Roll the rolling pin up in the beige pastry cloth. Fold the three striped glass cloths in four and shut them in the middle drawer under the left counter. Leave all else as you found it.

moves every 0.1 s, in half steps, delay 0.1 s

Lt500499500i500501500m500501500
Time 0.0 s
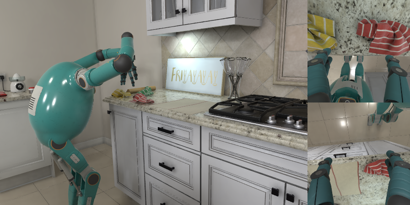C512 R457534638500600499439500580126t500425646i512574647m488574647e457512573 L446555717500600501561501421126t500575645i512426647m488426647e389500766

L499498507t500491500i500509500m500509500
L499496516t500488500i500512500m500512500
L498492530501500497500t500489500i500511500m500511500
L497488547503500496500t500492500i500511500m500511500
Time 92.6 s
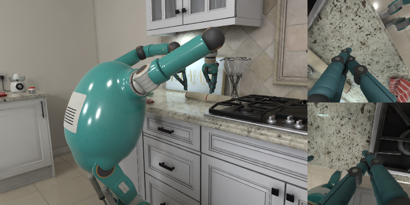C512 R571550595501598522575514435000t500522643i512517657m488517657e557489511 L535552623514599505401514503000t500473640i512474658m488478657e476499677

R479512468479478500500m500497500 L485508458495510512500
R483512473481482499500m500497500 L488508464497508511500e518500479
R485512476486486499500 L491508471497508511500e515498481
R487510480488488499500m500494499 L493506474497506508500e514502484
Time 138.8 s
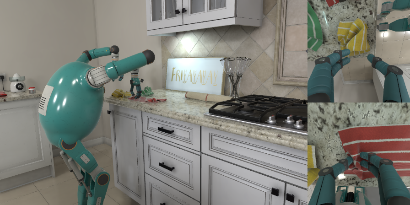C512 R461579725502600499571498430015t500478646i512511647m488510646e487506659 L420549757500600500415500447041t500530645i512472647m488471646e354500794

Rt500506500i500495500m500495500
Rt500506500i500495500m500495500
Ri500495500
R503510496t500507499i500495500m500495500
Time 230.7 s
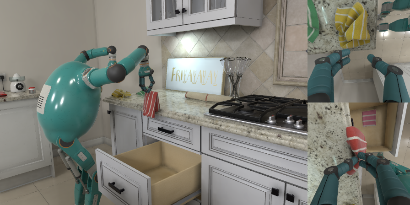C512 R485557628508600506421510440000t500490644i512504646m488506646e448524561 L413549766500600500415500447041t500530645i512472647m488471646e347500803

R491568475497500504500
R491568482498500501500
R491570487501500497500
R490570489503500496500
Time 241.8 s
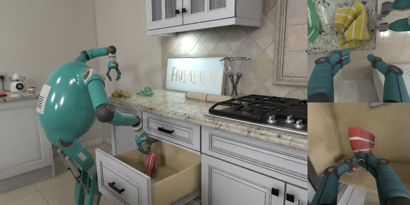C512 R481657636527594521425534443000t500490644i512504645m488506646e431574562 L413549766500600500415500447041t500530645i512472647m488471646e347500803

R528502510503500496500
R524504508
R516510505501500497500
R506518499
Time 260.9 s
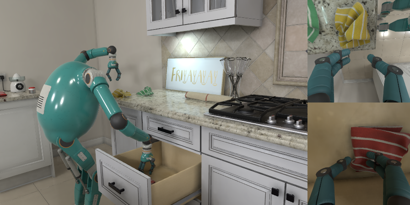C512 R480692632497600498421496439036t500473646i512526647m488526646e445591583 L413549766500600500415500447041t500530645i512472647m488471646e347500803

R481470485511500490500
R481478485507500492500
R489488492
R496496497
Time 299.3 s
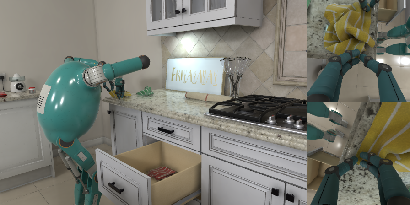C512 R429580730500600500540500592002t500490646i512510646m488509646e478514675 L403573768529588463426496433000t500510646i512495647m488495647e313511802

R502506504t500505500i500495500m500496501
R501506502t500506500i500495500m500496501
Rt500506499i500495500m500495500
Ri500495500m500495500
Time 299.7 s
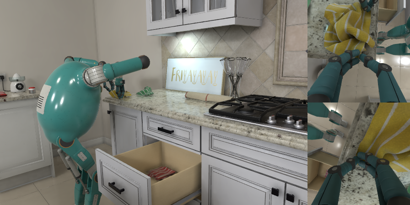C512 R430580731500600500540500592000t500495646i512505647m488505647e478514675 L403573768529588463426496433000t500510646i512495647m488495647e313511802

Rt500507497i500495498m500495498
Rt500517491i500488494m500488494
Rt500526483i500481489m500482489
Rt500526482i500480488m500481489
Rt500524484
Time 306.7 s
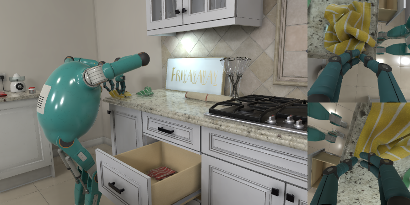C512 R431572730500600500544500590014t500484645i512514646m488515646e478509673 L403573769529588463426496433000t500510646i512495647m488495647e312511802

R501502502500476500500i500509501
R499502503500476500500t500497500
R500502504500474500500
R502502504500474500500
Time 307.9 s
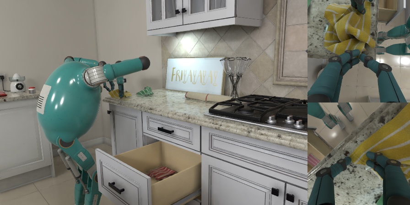C512 R431578733500600500495500600035t500473645i512525647m488526647e478516676 L403573769529588463426496433000t500510646i512495647m488495647e313511802

R501510502
R500506500
Rm500502501
hold
Ri500501500
Rt500503500i500496500m500498501
R498504501t500504500i500495500m500496501
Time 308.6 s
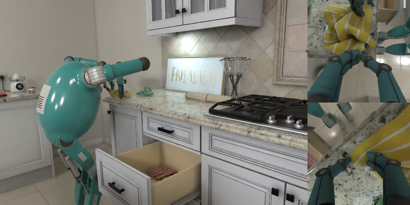C512 R431580733500600501494499600035t500473645i512526647m488525646e478517676 L403573768529588463426496433000t500510646i512495647m488495647e313511802

R499504503t500504500i500495500
R500506504t500504500i500495500m500496500
R500506504t500504500i500495500m500496500
R500506504t500504500i500495500m500496500
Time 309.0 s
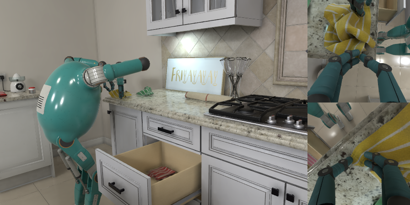C512 R431580734500600501494499600025t500478645i512520647m488520646e478517677 L403573768529588463426496433000t500510646i512495647m488495647e313511802

R500504504t500504501i500495500
R500504504t500504501i500495500m500497501
R500504504t500504500i500495500m500497501
R501506506t500505500i500495500m500497501e496496505
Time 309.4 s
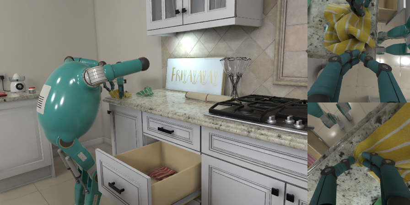C512 R431580736500600500494500600015t500483646i512514647m488516646e477517678 L403573768529588463426496433000t500510646i512495647m488495647e313511802

R501506506t500505500i500495500m500496501
R500506504t500505500i500495500m500496501
R500506504t500505500i500495500m500496501
Rt500505500i500495500m500496501
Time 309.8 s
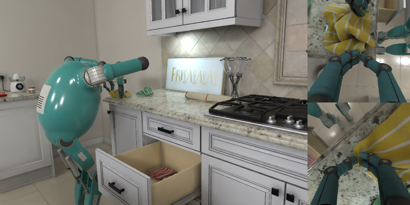C512 R431580737500600501494499600005t500488645i512509647m488511646e476517679 L403573768529588463426496433000t500510646i512495647m488495647e313511802

R500506500t500505500i500495500m500496501
Rt500505500i500495500m500496501
Rt500506500i500494500m500496501
Rt500502499m500495500
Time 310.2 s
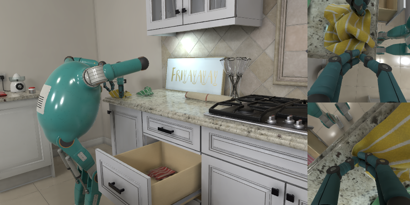C512 R431580737500600501494499600000t500492646i512505647m488506647e476517679 L403573768529588463426496433000t500510646i512495647m488495647e313511802

Rt500504498i500497498m500498499
R501508497t500515493i500489494m500490495
R501500497t500524487i500482490m500483491
R500492496498504501500t500530482i500478487m500478488
R502482495500508500500
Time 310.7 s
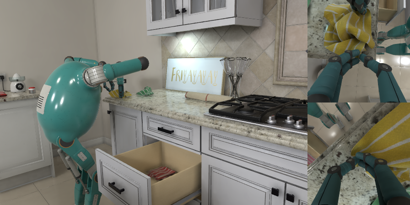C512 R431579737500600500494500600000t500494646i512498645m488505647e476517679 L403573768529588463426496433000t500510646i512495647m488495647e313511802

R503476492500510500500i500485491
R503474489500512500500t500525484
R507474487500514500500
R508476485500514500500
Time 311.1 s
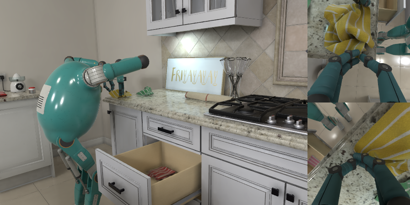C512 R431574735500600500503500600000t500497645i512495643m488505647e477514677 L403573769529588463426496433000t500510646i512495647m488495647e312511802

R507478483500514500500
R507482483500512500500
R506488486498508501500
R503494494498504501500
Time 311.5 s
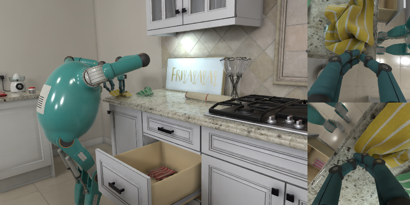C512 R433570732500600501512499599000t500498645i512495643m488505647e478511673 L403573769529588463426496433000t500510646i512495647m488495647e312511802

hold
hold
hold
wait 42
R503496496502502499500 L502494499
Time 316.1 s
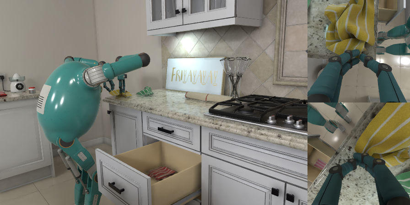C512 R433569731500600500513500599000t500498644i512495644m488505647e479510673 L403573769529588463426496433000t500510646i512495647m488495647e313511802

R506488494503506501500 L504488498501500502500
R510480493505508504500 L507478496504502503500
R514474488506512508500 L509470495506502503500
R518470483507514510500 L512464493507502505500
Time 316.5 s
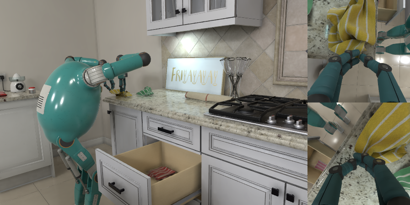C512 R434566730498600503518498598000t500498644i512495644m488505647e480510670 L404569768527589464425497434000t500510646i512495647m488495647e314510802

R521464480507516510500e519488447 L515458490508504507500
R526456477511520512500e516482440 L517452489511504508500
R530450475512524514500 L520446487513504507500
R532448474512524514500 L524444485511504508500e552476504
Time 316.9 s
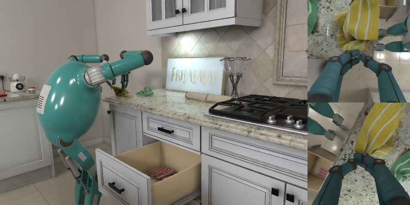C512 R439557725490599512532492595000t500498644i512495644m488505647e484507658 L407559766522593471424498435000t500510646i512495647m488495647e321509804

R533450473512524514500 L527444486511502508500
R535452472509522509500 L527446483512502505500
R535452472505518502500 L528448481512502501500
R533450473503514496500 L528450481510502497500
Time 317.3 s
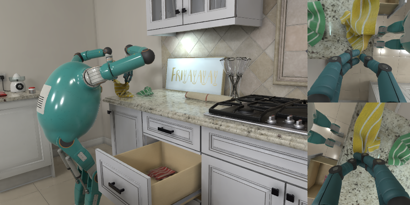C512 R446546720485596522548488587000t500498644i512495644m488505647e486505643 L413547763518596479423500437000t500510646i512495647m488495647e333504804

R535448472502514495500 L531448481509502495500
R538450473501514493500 L532450479509502495500
R540450472500514491500e489474467 L533450478509500495500
R540450472500514491500e488474465 L535452477511500494500
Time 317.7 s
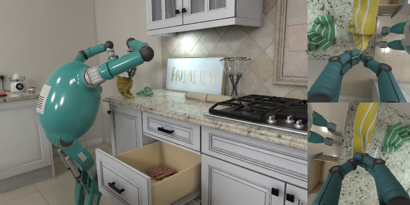C512 R454535714492597525556484581000t500498644i512495644m488505647e485501634 L420536759520597486422507438000t500510646i512495647m488495647e343499803

R541452474501512493500 L536454474511502494500e548468479
R542458473501512493500 L538456473509502495500i500523488e549468477
R542460473501514493500 L541460474509500495500e546470476
R544464472501514493500 L542466476511500494500e547472473
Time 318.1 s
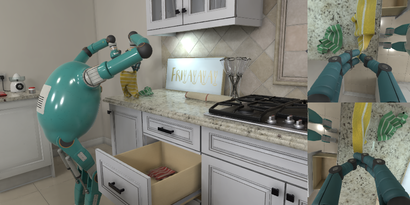C512 R463525707499597526563480575000t500498644i512495644m488505647e483496627 L428526753524597493422515439000t500510646i512495647m488495647e353493799

R545468474501514493500 L542468476511502494500
R547472473503512492500 L543472475509500495500
R550476474503510492500 L546478476508500494500
R551480473503508494500 L549480477508500494500
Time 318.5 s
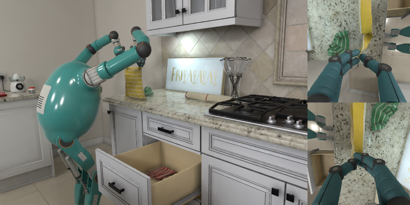C512 R473518701507596527569476568000t500498644i512495644m488505647e482495621 L438519748527596500423522441000t500510646i512494647m488495647e364487793

R552482475505508493500 L551480477506500494500
R555482475505508493500 L556482477505500493500
R560482477505508493500 L557482479507500492500
R559484478503506494500 L557484479508498494500e540484461
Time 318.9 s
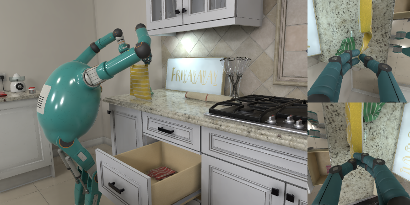C512 R485514696513594530571470563000t500498644i512495644m488505647e481496615 L450515743532595504424528442000t500510646i512494647m488495647e374484786

R559488478503506494500 L559486478506498494500e539484459
R555492480503506494500 L555490480505500493500
R548494484504506495500 L548494484505500493500
R539496488503506496500 L539498488504500495500
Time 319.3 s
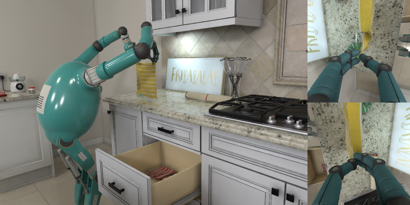C512 R498511691518593532573465559000t500498644i512495644m488505647e480497611 L462513738536593509425534443000t500509646i512494647m488495647e382481777

R532496492503504496500 L534496491504500495500
R526500493503502496500 L526498493
R517500493501502497500 L517498493
R507500496
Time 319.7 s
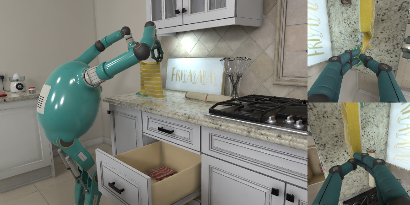C512 R504511689521592534574463557000t500498644i512495644m488505647e480498610 L469512736538592511426537444000t500509646i512494647m488495647e388481772

hold
hold
hold
hold
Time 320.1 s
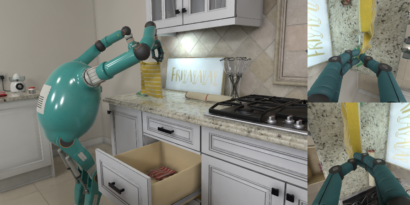C512 R505511689521592533574463556000t500498644i512495644m488505647e480498609 L469512736538592511426537444000t500509646i512494647m488495647e388481772

hold
hold
hold
hold
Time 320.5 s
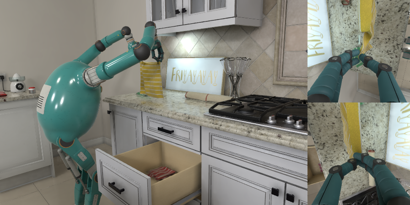C512 R505511689521592533574462556000t500498644i512495644m488505647e480498609 L469512736538592511426537444000t500509646i512494647m488495647e388481772

hold
hold
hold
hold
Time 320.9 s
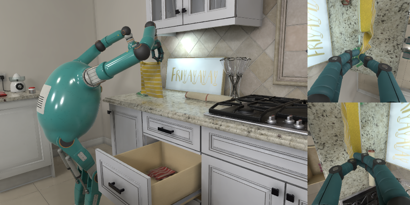C512 R505511689521592533574462556000t500498644i512495644m488505647e480498609 L469512736538592511426537444000t500509646i512494647m488495647e388481772

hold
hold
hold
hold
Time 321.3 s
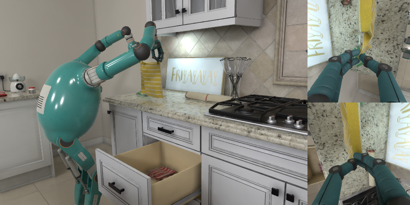C512 R505511689521592533574462556000t500498644i512495644m488505647e480498609 L469512736538592511426537444000t500509646i512494647m488495647e388481772

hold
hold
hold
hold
R506496499 L504502503
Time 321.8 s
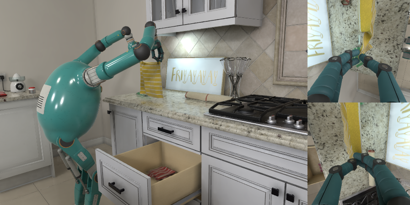C512 R505511689521592533574462556000t500498644i512495644m488505647e480498609 L469512736538592511426537444000t500509646i512494647m488495647e388481772

R512494498 L506502506
R517492498 L507502510
R519492497 L508502511
R519490497 L508504511
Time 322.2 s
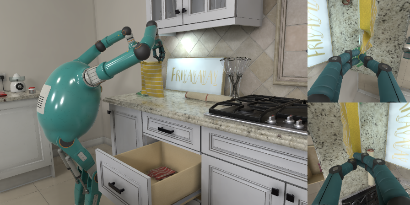C512 R508509689521592533573462556000t500498644i512495644m488505647e480498610 L470512738538592511426537444000t500509646i512494647m488495647e389482772

R519490497 L508504511
R517492498 L508502511
R513494500 L506502508
hold
